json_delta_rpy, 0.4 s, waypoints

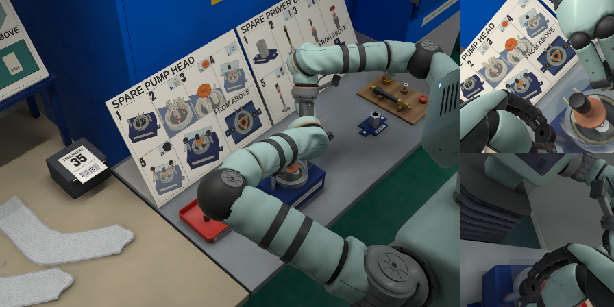R 478 -69 129, 0 1 -100, -66 75 1, 24, tips 13 21 104, 20 57 106, 6 57 106. L 478 53 130, 0 -1 -100, -100 -3 0, 23, tips 13 -22 104, 20 -58 105, 6 -58 106. Base. Camera -151 780 1160, 51 -48 -71, -70 -71 -3

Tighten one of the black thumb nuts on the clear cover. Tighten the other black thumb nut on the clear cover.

{"right": {"position": {"x": -0.4, "y": -0.7, "z": -0.4}, "rotation": {"roll": -0.3, "pitch": 0.0, "yaw": -1.7}, "grip": 0.04, "thumb": {"thumb_x": 3.7, "thumb_y": 33.4, "thumb_z": -14.8}, "index": {"index_x": -1.8, "index_y": -18.0, "index_z": -5.9}, "middle": {"middle_x": -1.2, "middle_y": -17.4, "middle_z": -7.4}}, "left": {"position": {"x": -0.2, "y": -0.1, "z": 0.8}, "rotation": {"roll": 0.5, "pitch": 0.0, "yaw": -1.2}, "grip": 0.05, "thumb": {"thumb_x": 4.7, "thumb_y": -33.5, "thumb_z": -14.9}, "index": {"index_x": -2.7, "index_y": 17.1, "index_z": -5.6}, "middle": {"middle_x": -1.5, "middle_y": 17.5, "middle_z": -8.0}}}
